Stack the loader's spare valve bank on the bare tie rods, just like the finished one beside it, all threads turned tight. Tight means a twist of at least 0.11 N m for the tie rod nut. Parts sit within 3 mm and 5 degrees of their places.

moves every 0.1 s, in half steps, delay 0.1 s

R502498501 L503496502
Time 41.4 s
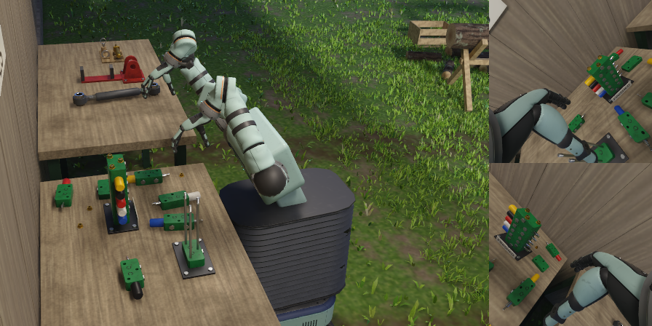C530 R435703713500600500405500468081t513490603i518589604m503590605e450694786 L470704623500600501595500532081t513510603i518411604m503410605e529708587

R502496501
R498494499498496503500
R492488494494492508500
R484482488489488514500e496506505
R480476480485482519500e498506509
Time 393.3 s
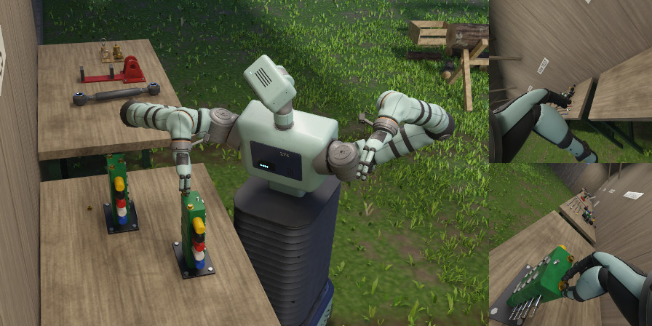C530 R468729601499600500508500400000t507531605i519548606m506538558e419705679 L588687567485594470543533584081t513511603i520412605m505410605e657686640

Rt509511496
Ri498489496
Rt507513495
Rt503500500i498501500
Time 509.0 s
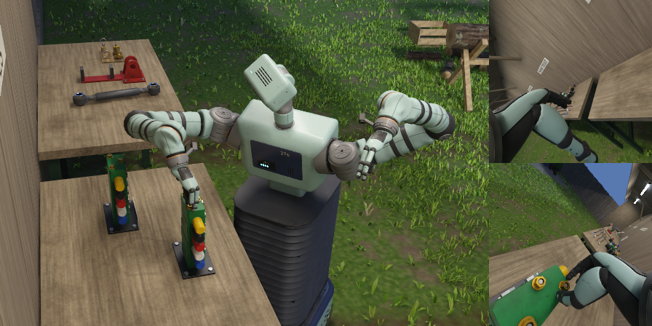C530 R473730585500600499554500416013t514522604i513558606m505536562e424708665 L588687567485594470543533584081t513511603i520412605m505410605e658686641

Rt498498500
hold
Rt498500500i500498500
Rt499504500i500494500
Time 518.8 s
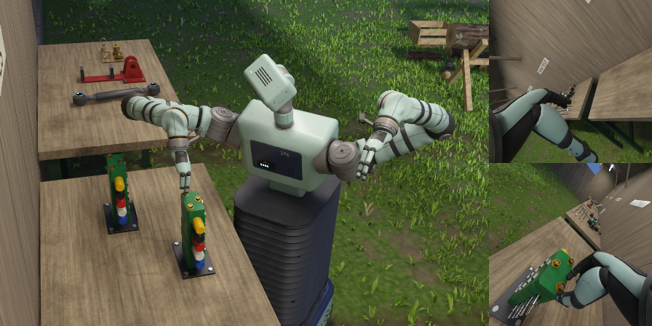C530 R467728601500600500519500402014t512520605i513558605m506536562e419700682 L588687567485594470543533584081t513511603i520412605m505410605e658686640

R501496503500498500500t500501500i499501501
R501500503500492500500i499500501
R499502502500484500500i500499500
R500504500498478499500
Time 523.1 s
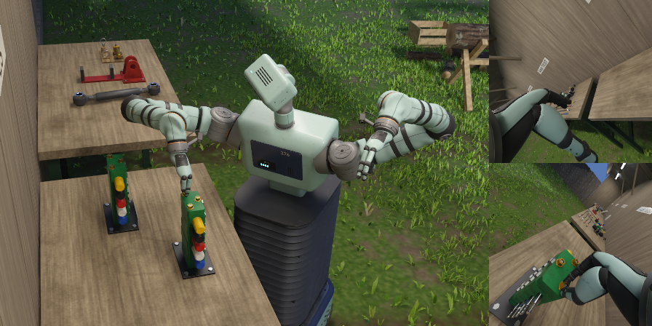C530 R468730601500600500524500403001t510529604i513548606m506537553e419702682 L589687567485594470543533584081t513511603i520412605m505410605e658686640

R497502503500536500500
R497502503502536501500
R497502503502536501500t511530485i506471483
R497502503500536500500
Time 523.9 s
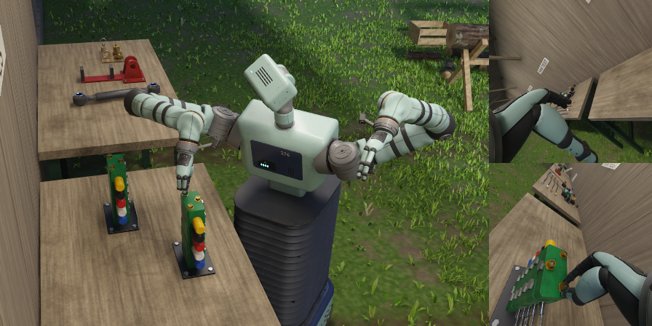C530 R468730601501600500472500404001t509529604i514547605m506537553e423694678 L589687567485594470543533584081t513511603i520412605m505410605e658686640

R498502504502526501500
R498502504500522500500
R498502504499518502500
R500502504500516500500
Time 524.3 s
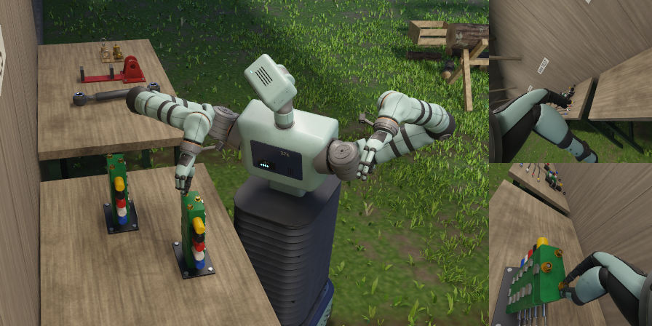C530 R468730601501600500455500411001t510529604i514547605m506537553e425691675 L588687567485594470543533584081t513511603i520412605m505410605e658686640

R500502504500514500500
R500502504502510501500
hold
hold
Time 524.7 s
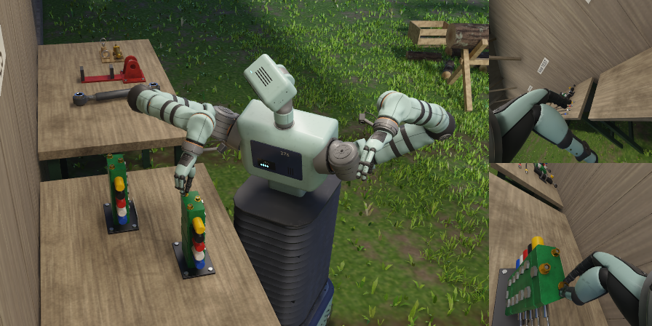C530 R467730601500600500446500416001t511529604i514547605m506537553e427689674 L588687567485594470543533584081t513511603i520412605m505410605e658686640

R500502504500512500500
R500502504500522500500t510532484i506472484
R501502503500528500500
R501502503500532500500
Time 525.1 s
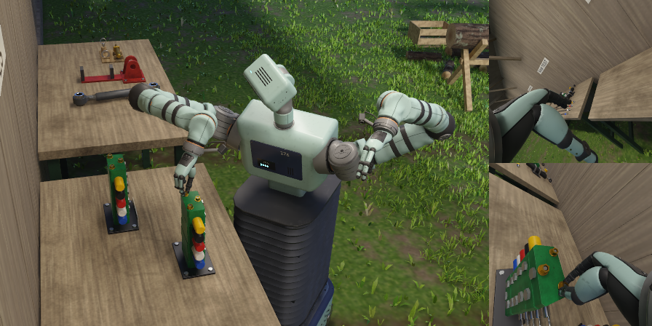C530 R467730601500600500440500420001t513529604i514547605m506537553e428687673 L588687567485594470543533584081t513511603i520412605m505410605e658686640

R501502503500532500500
R501502503500534500500
R501502503500534500500
R501502503500532500500
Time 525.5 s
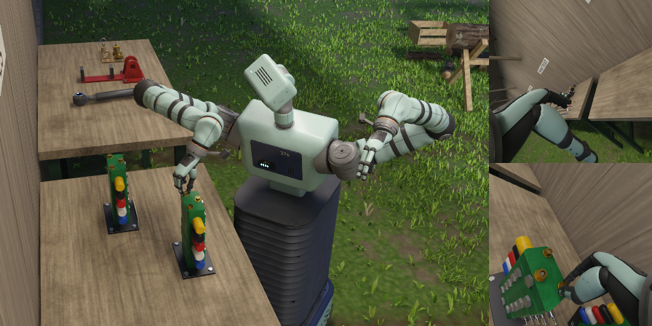C530 R467730601500600500423500437001t513529604i513548606m506537553e433682670 L588687567485594470543533584081t513511603i520412605m505410605e658686640

R501502503500530500500
R500502504500526500500
R500502504500522500500
R500502504500518500500
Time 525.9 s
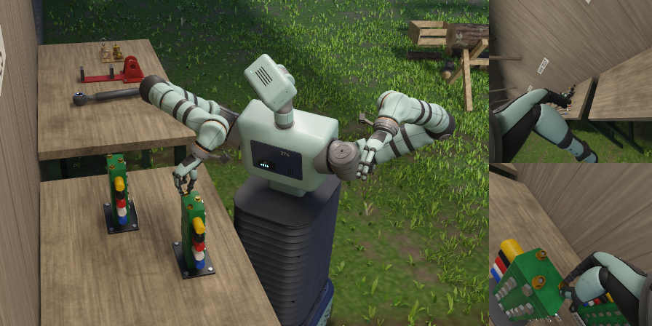C530 R467730601500600500411500454001t512529604i514548606m506537553e438677667 L588687567485594470543533584081t513511603i520412605m505410605e658686640

R501502503501514498500
hold
R500502504500504500500t512531483
hold
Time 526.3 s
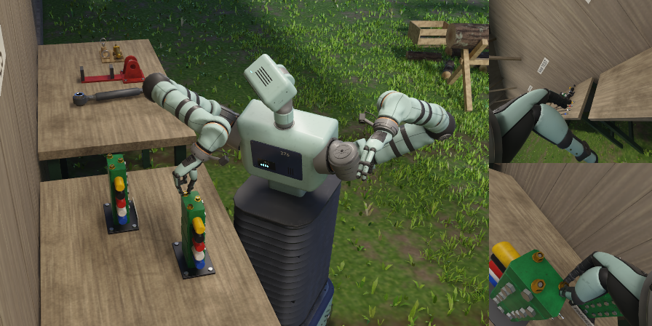C530 R467730601500600500407500463001t511529604i514548606m506537553e441675666 L588687567485594470543533584081t513511603i520412605m505410605e658686640

hold
hold
R499498502500500500500
hold
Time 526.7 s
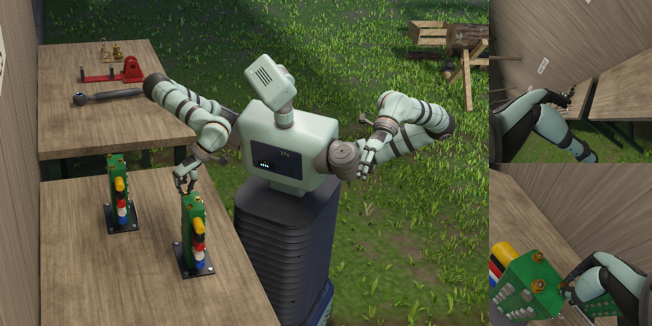C530 R467730601500600500407500463001t512529604i514548606m506537553e441675666 L588687567485594470543533584081t513511603i520412605m505410605e658686640

hold
hold
Rt507520492i503482492
R501500503t501504499i500497499
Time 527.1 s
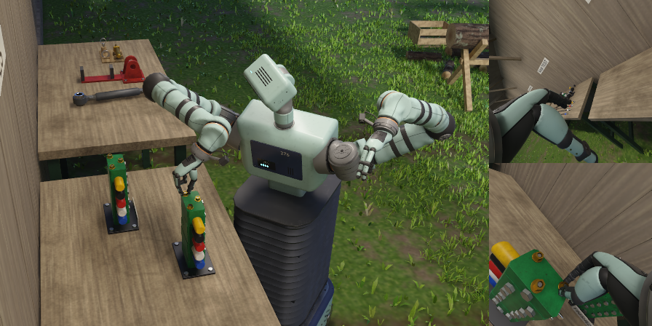C530 R467730601500600500407500463001t513529604i514548606m506537553e441675666 L588687567485594470543533584081t513511603i520412605m505410605e658686640

R501502503501502498500t500499500i500501500
Rt500498500i499501500
R501502503500502500500t501498500i500501500
Rt501497500i500502500
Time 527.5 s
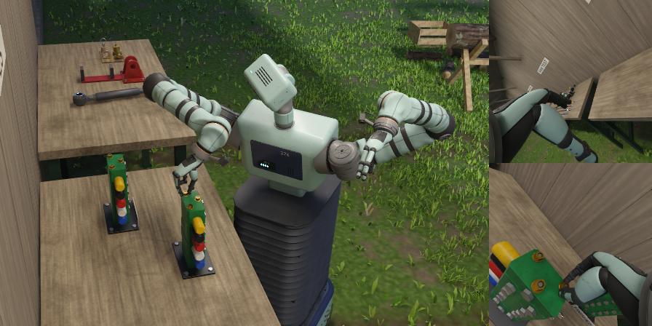C530 R468730601500600500407500464004t512527604i514550606m506537553e441675666 L588687567485594470543533584081t513511603i520412605m505410605e658686640

Rt501493500i499507499m500500502
Rt501490500i499510499m500500504
Rt501490501i499510499m500498505
Rt501491501i499504500m499499506
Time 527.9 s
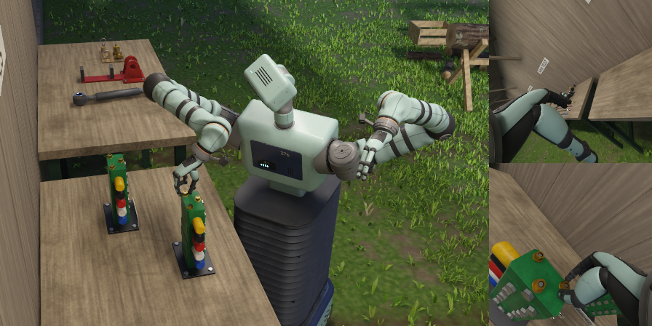C530 R468730601500600500407500464010t512524604i513556605m506537555e441675666 L588687567485594470543533584081t513511603i520412605m505410605e658686640

Ri500499500m499500505
Rt501494500m500501504
Rm500500502
hold
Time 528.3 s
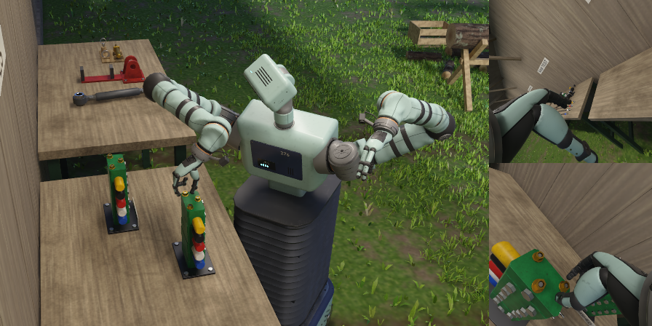C530 R468730601500600500407500464017t513519604i513559605m505536561e441675666 L588687567485594470543533584081t513511603i520412605m505410605e658686640

Rt500497501m500500501
Rt500498501
Rt500499501
hold
R498500504t500500501
R498500504500496500500t499502500
R499500502500488500500t499505499i500495499
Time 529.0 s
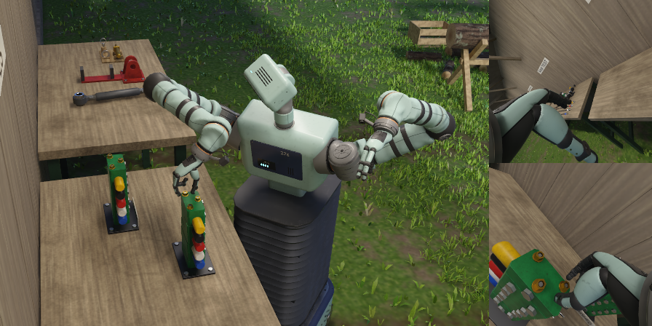C530 R468730601500600500407500464017t514518605i513559605m505536562e441675666 L588687567485594470543533584081t513511603i520412605m505410605e658686640

R499500502499480502500t500513497i502488497m500500498
R498500504497472501500t501519495i503483495m500500497
R497500503498468499500t501514496i502488496
R498498504500464500500t499492502i498508502m500500502
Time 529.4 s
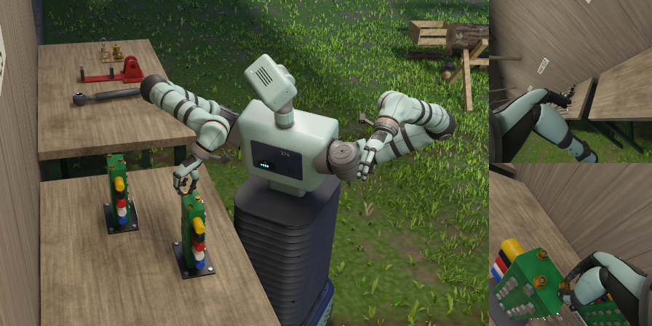C530 R468730601500600500413500451003t514528603i514550603m505536561e437678667 L588687567485594470543533584081t513511603i520412605m505410605e658686640

R500496504500462500500t499490502i498511502m500500502
R499498502500464500500t498490502i498511502
R499498502500464500500t498492501i499505501m500500501
R498500504500464500500i500499500
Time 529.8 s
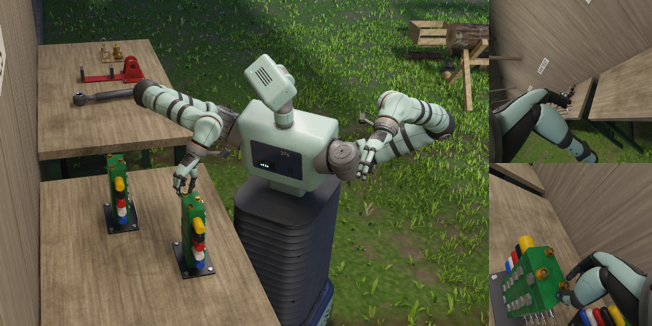C530 R468730601500600500429500429013t513522604i513559605m505536562e431684671 L588687567485594470543533584081t513511603i520412605m505410605e658686640

R498500504500464500500
R498500504500462500500t499498501
R498500504498462499500t499500501
R499500502498464499500
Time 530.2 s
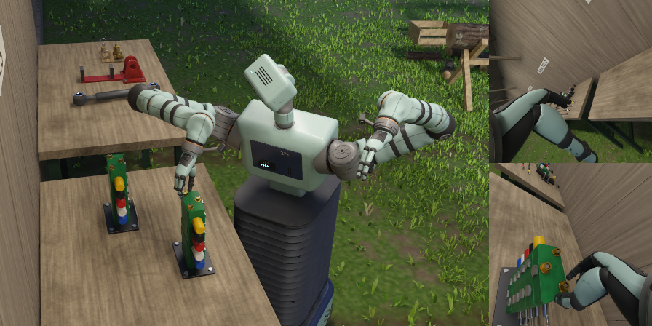C530 R468730601500600500452500412017t513517605i513558605m505536562e426689675 L588687567485594470543533584081t513511603i520412605m505410605e658686640

R499498502500464500500t500503499
R501498503500464500500t500504499
R501498503500464500500i500498500
R503498503501462498500i501497500
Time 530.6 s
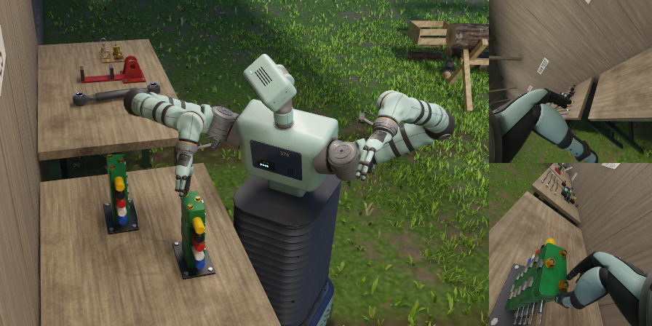C530 R467730601500600500478500403016t512519605i512560605m505536562e422695679 L588687567485594470543533584081t513511603i520412605m505410605e658686640

R505498502501462498500t501503499
R505498502498466499500t501500500
R508498501500468500500
R512496503500472500500i502495499
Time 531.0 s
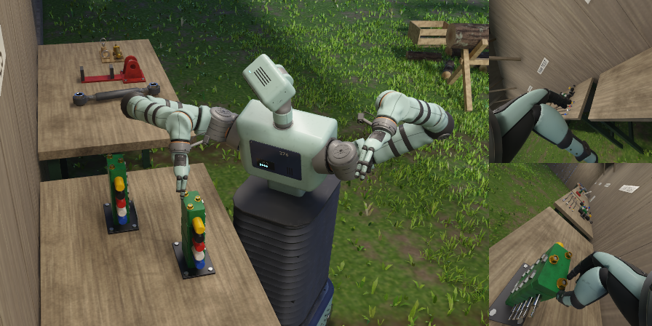C530 R466730601500600499504499400014t513522604i512561606m506536562e420699682 L587687567485594470543533584081t513511603i520412605m505410605e658686641

R514496504501476498500
R516496503501482498500i502494499
R518496504501486498500
Ri502494499
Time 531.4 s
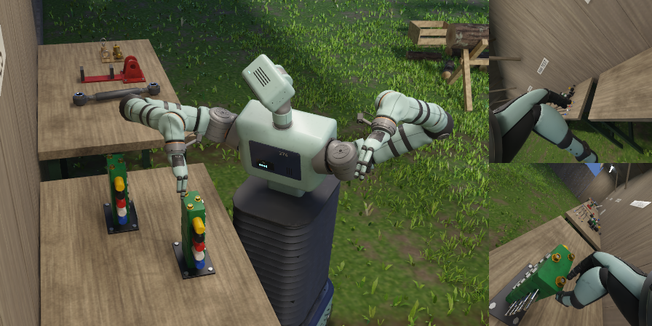C530 R465730601500600499521499402015t513521605i512560605m506536562e419701683 L587687567486594470543533584081t513511603i520412605m505410605e658686641

Ri503493499
hold
Ri503492499
hold
R519496506i503492499
Ri503491499
Ri503491498
hold
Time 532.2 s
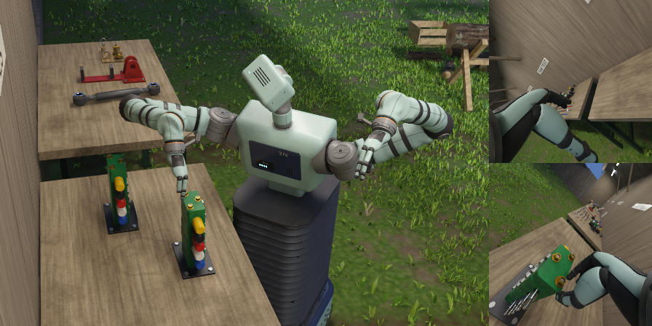C530 R465730601500600499523499403015t513521605i512559606m506536562e419702683 L587687567485594470543533584081t513511603i520412605m505410605e658686641

Ri504490498
hold
hold
R519496506503496499500i504489498
hold
hold
Ri504488497
hold
hold
Ri504488497
Ri504487497
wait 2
R529494509503494497500
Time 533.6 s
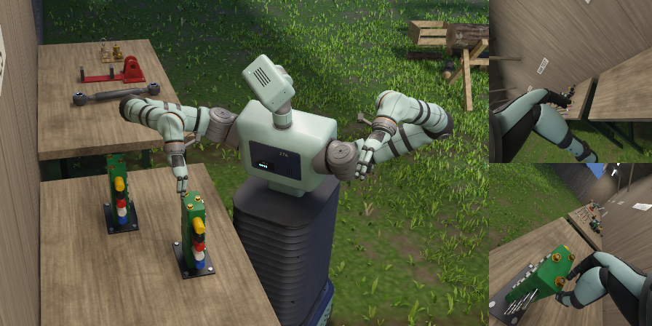C530 R465730600499600499523499403014t513521605i512559605m506536562e419701683 L587687567485594470543533584081t513511603i520412605m505410605e658686641

R537494510
R539494511i505486497
Ri505486496
Ri505485496
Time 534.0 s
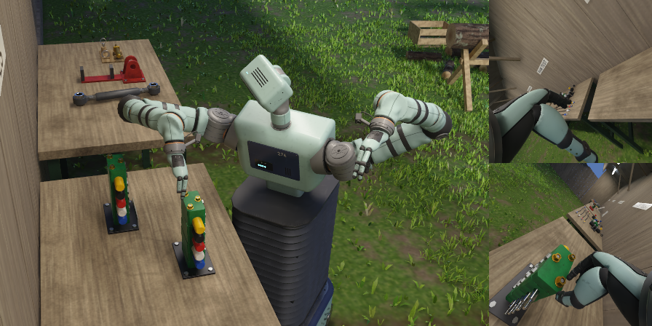C530 R465730601499600500522500403015t513521605i512559606m506536562e419701682 L586687567486594470543533584081t513511603i520412605m505410605e658686641

R537494510503492497500
hold
Ri505484496
hold
hold
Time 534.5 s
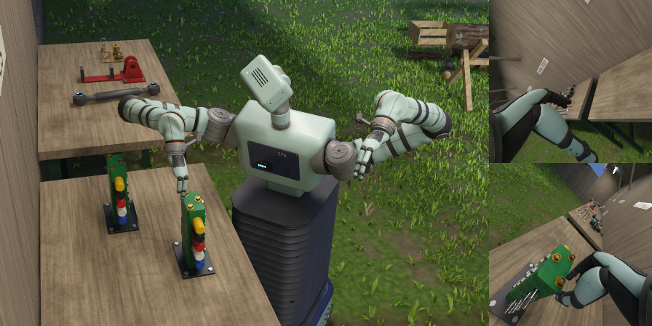C530 R465730601498600500522501402015t513521605i512559606m506536562e419701682 L586687567486594470543533584081t513511603i520412605m505410605e658686641

Ri505483495
hold
hold
Ri505483495
hold
Ri505482495
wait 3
Ri506482494
hold
Ri506481494
R538494513
hold
hold
R548492515501490494500
R556492516501488492500i506480494
R513492506499500502500
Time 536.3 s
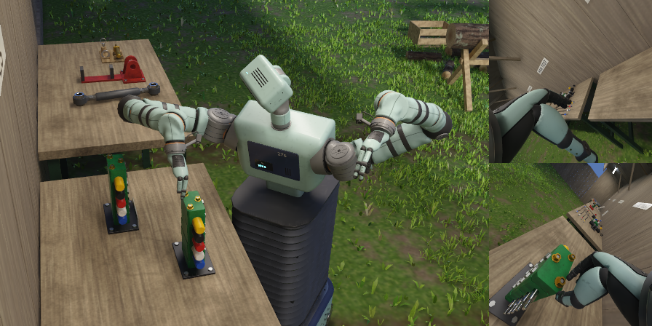C530 R465730600498600499522500402014t513521605i512559605m506536562e419701682 L586687567486594471543533584081t513511603i520412605m505410605e658686642

hold
Ri503482493
Ri502486494
Ri502487495
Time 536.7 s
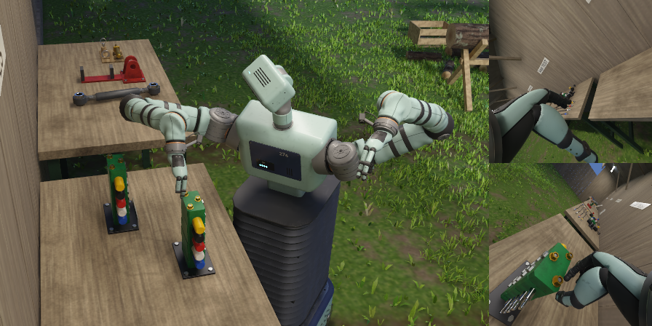C530 R464730600496600498520499402011t513521605i516553605m505536563e419701683 L588687567485594470543533584081t513511603i520412605m505410605e658686642

Ri501488495
Ri501489496
Ri501490496
hold
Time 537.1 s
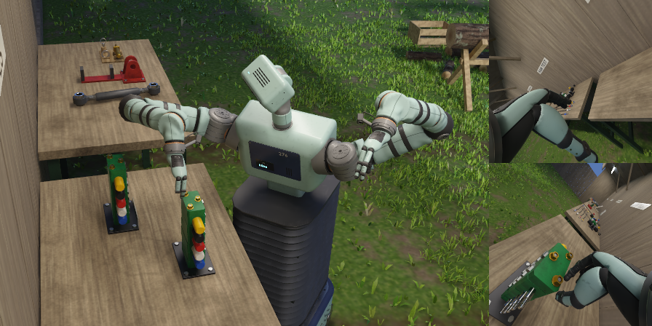C530 R464730600496600498521499402012t513521605i516553605m505536563e419701683 L587687567486594470543533584081t513511603i520412605m505410605e658686641

Ri501491497
Ri501491497
Ri502492497
Ri502492498
Ri501493498
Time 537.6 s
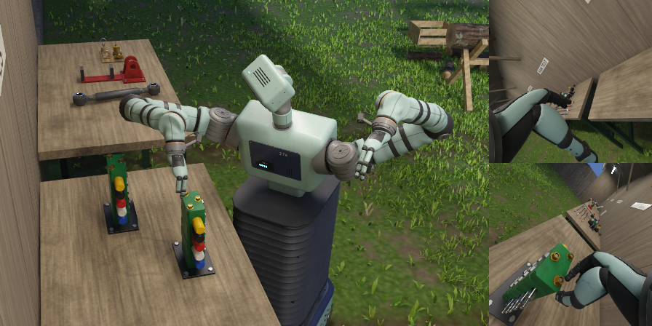C530 R464730600497600499521499402012t513521605i514555605m505536563e419701683 L587687567485594470543533584081t513511603i520412605m505410605e658686641

Ri501493498
Ri501494498
hold
Ri503495499
hold
Ri503496499
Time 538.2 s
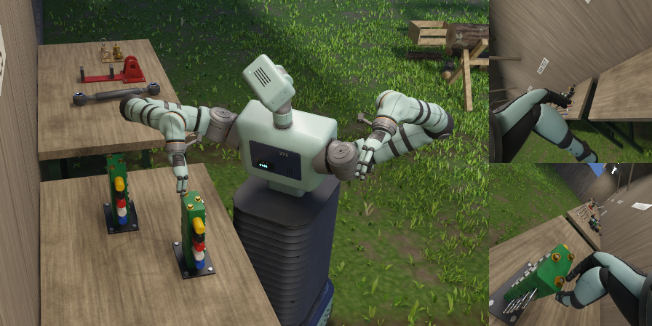C530 R465730601497600499521500402013t513521605i513555605m505536563e419701683 L587687567485594470543533584081t513511603i520412605m505410605e658686641

hold
hold
Ri503497500
hold
Ri503498500
R516494503
Ri503499500
hold
Ri502500500
hold
Ri502501500
hold
hold
Ri503502500
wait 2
Ri503501500
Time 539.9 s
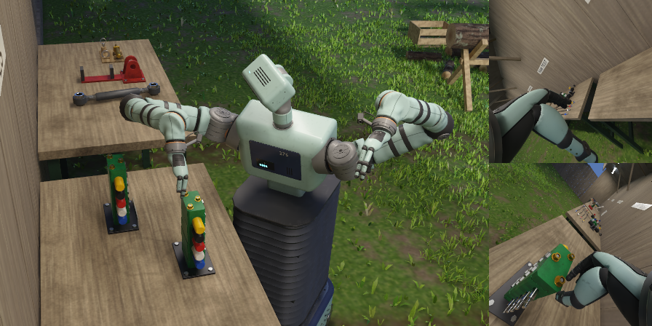C530 R465730601497600499521500402014t513521605i513557605m505536563e419701682 L587687567485594470543533584081t513511603i520412605m505410605e658686641

hold
hold
hold
Ri503499501
hold
hold
Ri503499500
hold
hold
Ri503499500
hold
hold
hold
hold
Ri503498500
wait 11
Ri504498499
hold
hold
Ri503497500
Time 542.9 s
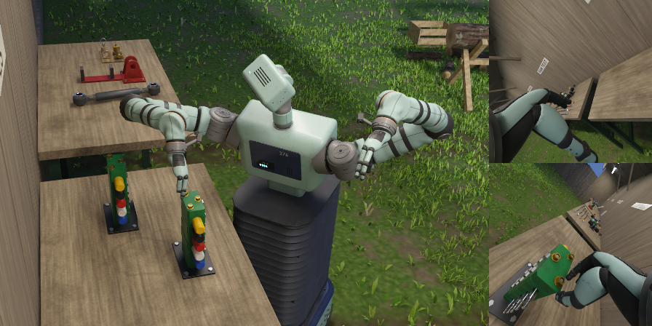C530 R465730601497600499521500402014t513521605i513558605m505536563e419701682 L587687567485594470543533584081t513511603i520412605m505410605e658686641

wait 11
Ri502497500
hold
R514494504
R508494501
R504494502
R497496501i501499500
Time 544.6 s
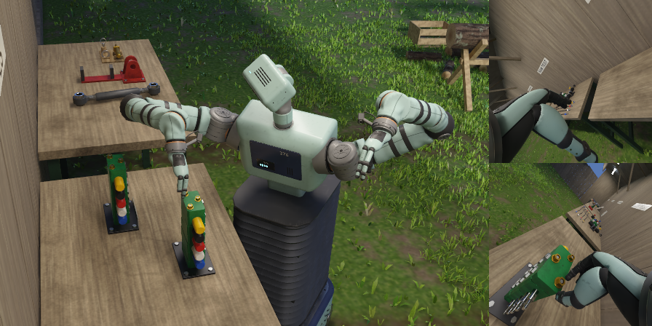C530 R465730601497600499522500402013t513521605i514556605m505536563e419701682 L588687567485594470543533584081t513511603i520412605m505410605e658686641

R491496500i499502500
R491492500i498502500
R493488501
R499484502
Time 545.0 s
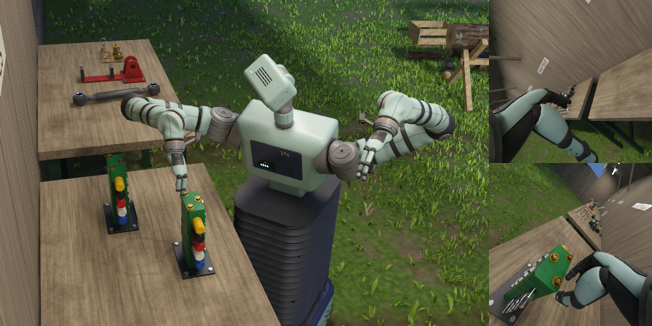C530 R464729600498600499522500402014t513521605i514557605m505536563e419701683 L588687567485594470543533584081t513511603i520412605m505410605e658686640

R501482503
R501482503
R501484503
hold
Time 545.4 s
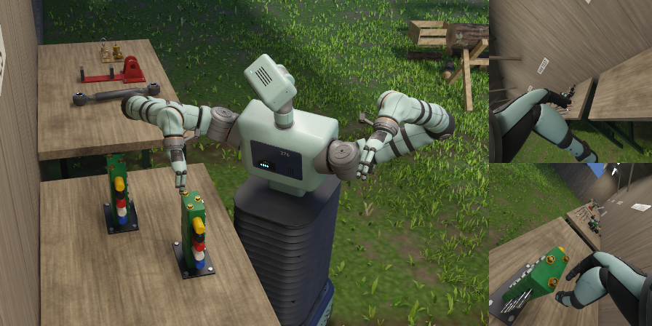C530 R464726600498600499522500402014t513521605i513557605m505536563e419700683 L588687567485594470543533584081t513511603i520412605m505410605e658686641

hold
hold
R499480502t500496500i500505500
R499460502t500491500i500510500
R501444503t500489500i500511500
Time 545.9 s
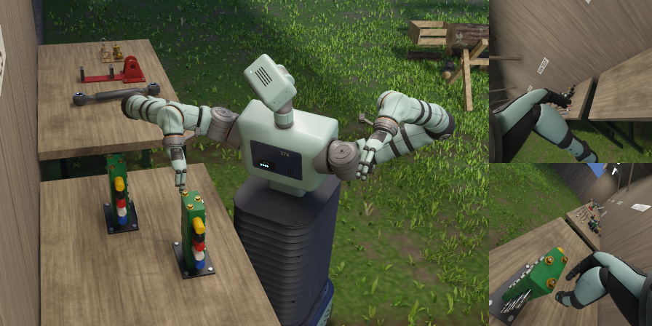C530 R464724600498600499522500402015t513520605i513558605m505536563e419699683 L588687567485594470543533584081t513511603i520412605m505410605e658686640

R503436503t500492500
R501434503
R499438502
R499448502
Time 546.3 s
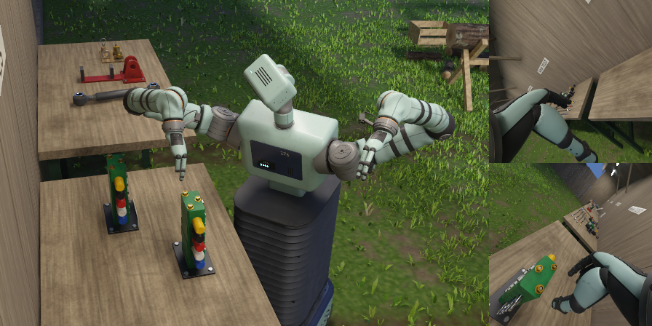C530 R464711600498600499522500402030t513510605i513569605m505536563e422694681 L588687567485594470543533584081t513511603i520412605m505410605e658686640

R501460503
R501476503
hold
hold
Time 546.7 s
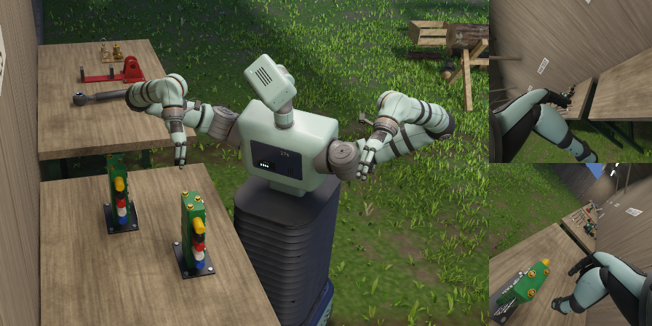C530 R464703600498600499522500402030t513510605i513569605m505536563e424691679 L588687567485594470543533584081t513511603i520412605m505410605e658686640

hold
hold
hold
hold
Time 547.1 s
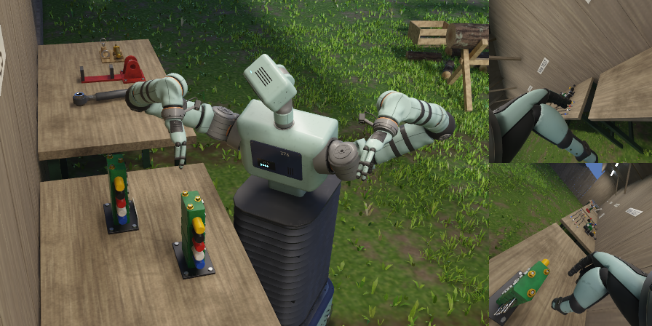C530 R464703600498600499522500402030t513510605i513569605m505536563e424691679 L588687567485594470543533584081t513511603i520412605m505410605e658686640

hold
hold
hold
hold
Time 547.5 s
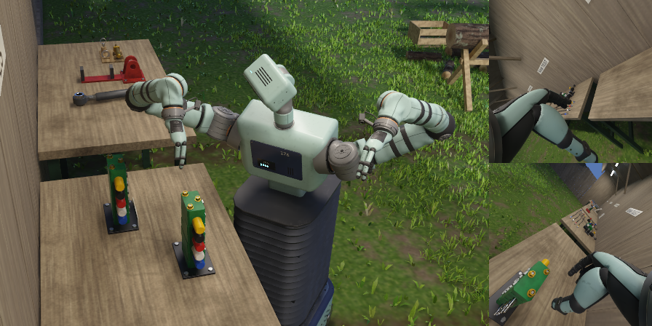C530 R464703600498600499522500402030t513510605i513569605m505536563e424691679 L588687567485594470543533584081t513511603i520412605m505410605e658686640

done
